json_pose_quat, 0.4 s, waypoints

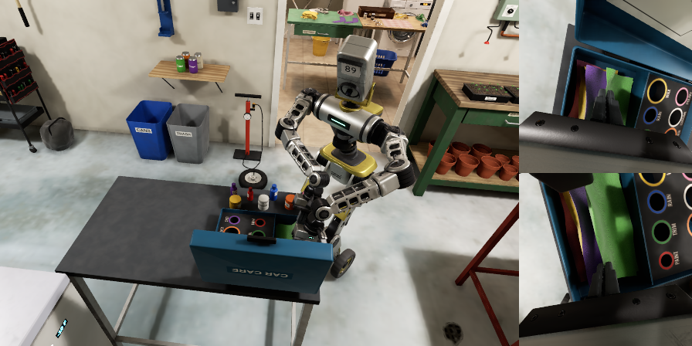R 510 157 70, 41 2 -91, 63 -73 27, 2. L 625 260 70, 40 2 -91, 64 -72 27, 2. Base. Camera 1213 630 1040, -54 -54 -65, -73 68 4
{"right": {"position": [0.510, 0.157, 0.070], "rotation": [0.069, 0.908, 0.363, 0.195], "gripper": 0.002}, "left": {"position": [0.625, 0.260, 0.070], "rotation": [0.068, 0.907, 0.366, 0.195], "gripper": 0.002}, "base": [0.000, 0.000, 0.000]}

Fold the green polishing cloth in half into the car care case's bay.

{"right": {"position": [0.497, 0.171, 0.055], "rotation": [0.070, 0.910, 0.364, 0.184], "gripper": 0.000}, "left": {"position": [0.612, 0.274, 0.056], "rotation": [0.069, 0.910, 0.364, 0.186], "gripper": 0.005}}
